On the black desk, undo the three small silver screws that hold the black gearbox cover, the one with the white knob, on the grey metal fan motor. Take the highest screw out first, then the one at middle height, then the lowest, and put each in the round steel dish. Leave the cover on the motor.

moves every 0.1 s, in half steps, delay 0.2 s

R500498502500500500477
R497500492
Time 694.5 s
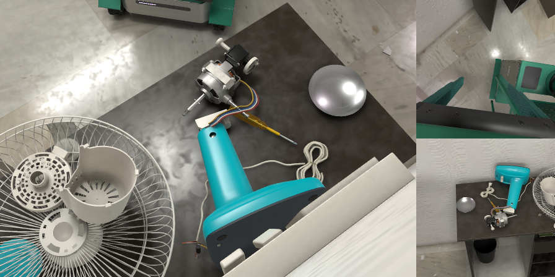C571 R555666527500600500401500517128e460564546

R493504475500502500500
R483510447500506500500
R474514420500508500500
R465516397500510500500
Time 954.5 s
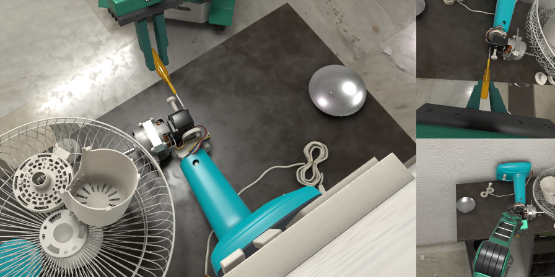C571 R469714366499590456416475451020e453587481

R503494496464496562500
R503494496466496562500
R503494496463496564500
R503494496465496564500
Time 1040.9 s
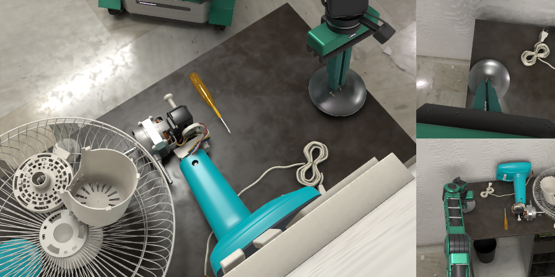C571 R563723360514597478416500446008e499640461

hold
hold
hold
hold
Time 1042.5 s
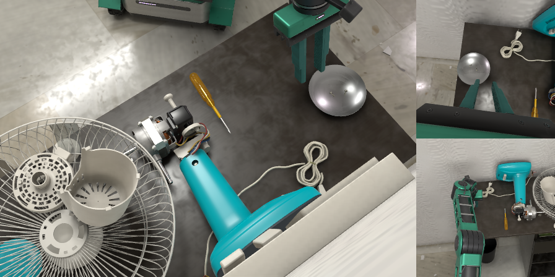C571 R543709360516595474415500447036e481619461

R379484502495502495500
R382484505495500495500
R382484505495500495500
R382484505494502497500
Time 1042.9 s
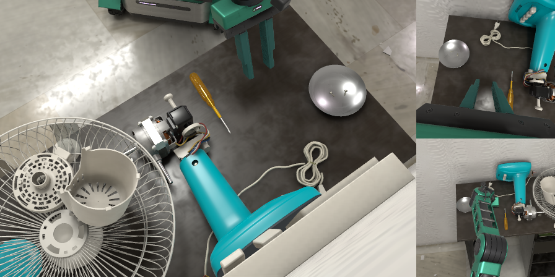C571 R517706360518593469415500448036e456605463

R403494503496500497500
R421502504496500497500e443512490
R449510501
R475510503
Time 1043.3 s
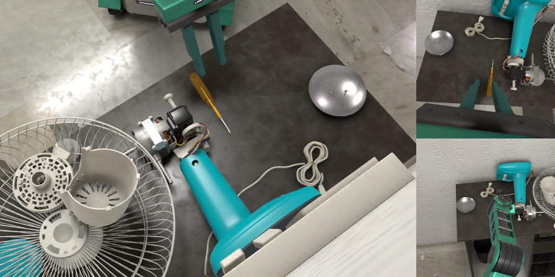C571 R493705360521591465415500448036e434596469

R494508501
hold
hold
hold
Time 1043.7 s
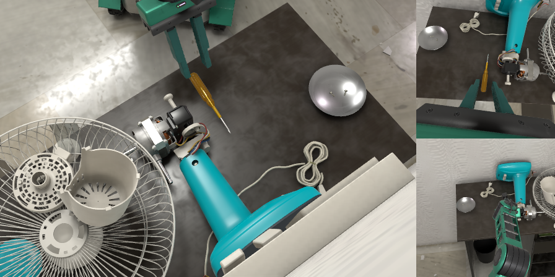C571 R490707360521591465414500448036e432597469

R502506502
R502516498
R505532495
R507544493
R509550491
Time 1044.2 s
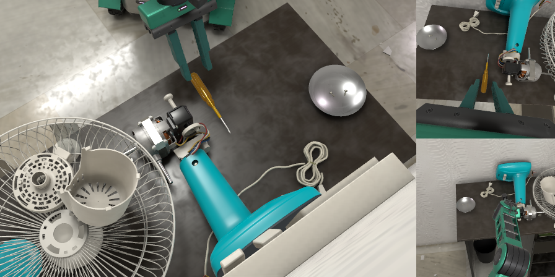C571 R490709359521591465414500448036e432598468

R509546493
R506540497
R502528498
R500518500500500498500
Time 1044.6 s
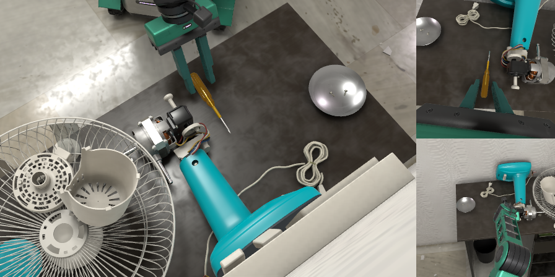C571 R492720357521591465414500448036e434603463

R500510502
hold
hold
R502498502500500500464
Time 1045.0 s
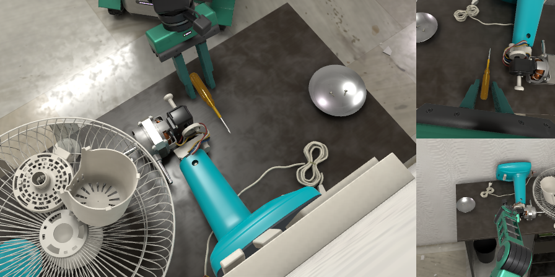C571 R492724357522591465414501448036e433606461

hold
hold
hold
hold
hold
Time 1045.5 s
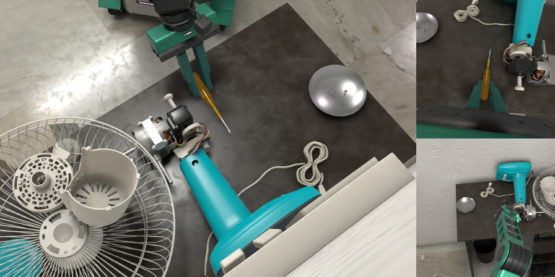C571 R492724357521591465414500448020e434606461

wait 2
R499492504
R497484506
R487476519
R475476533
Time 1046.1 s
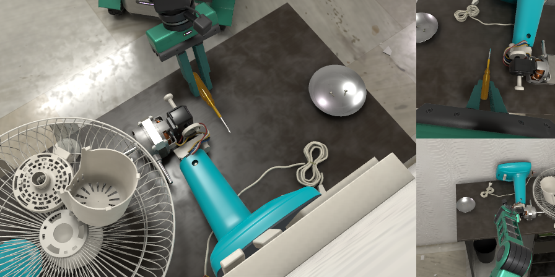C571 R492723357522591465414500448020e433605461

R461482551500498500500
R447490564
R436494560e449488519
R427498547502498500500
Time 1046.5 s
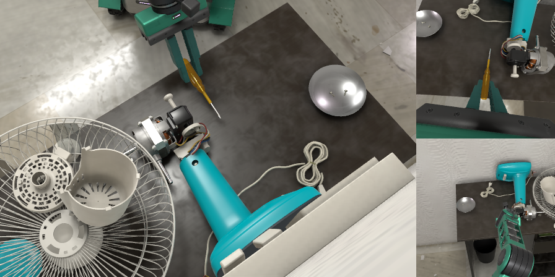C571 R485720365522591465415500448020e429600466

R420500522
R425498500
R430496481
R441494470
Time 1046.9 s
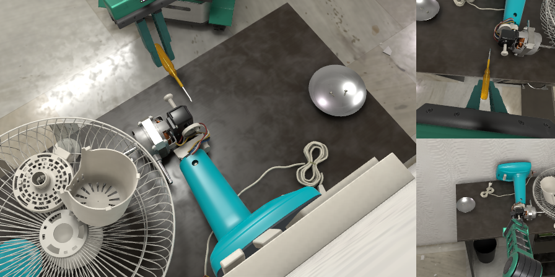C571 R470720372522592466415500447020e420594474

R460492468
R473490474
R486490482
R493492491
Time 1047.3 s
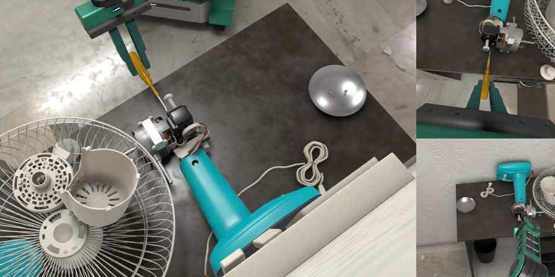C571 R459719366522592466415501447020e415595474

R499494496
R500494500498500500500
R502496502
hold
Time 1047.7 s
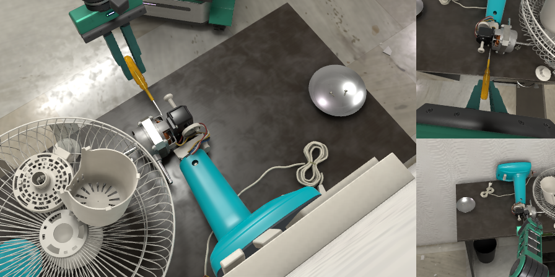C571 R457718364522591466415500447020e414596473

hold
hold
R508502503
R514506504
R512504502
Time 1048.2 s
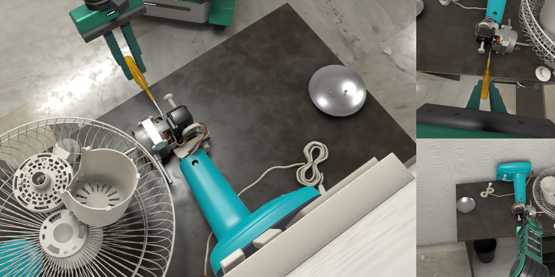C571 R457718364522591466415500447020e414596473

R506498499
hold
hold
hold
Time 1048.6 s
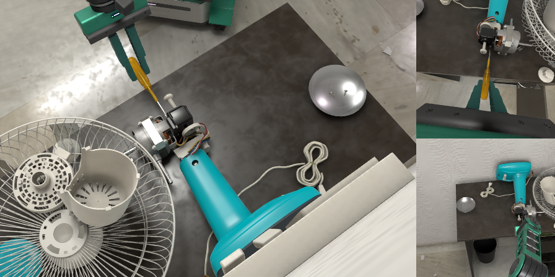C571 R459719364522591466415500447020e415597472

hold
hold
R502498502
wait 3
R502496500
R504496499
hold
R502498500
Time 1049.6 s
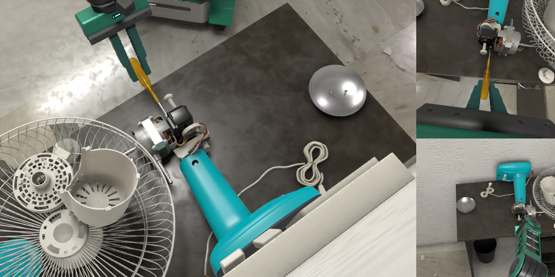C571 R460719363522591466415500447020e415597472

R502498500
R502498498
R504496499
R506498499500502500500
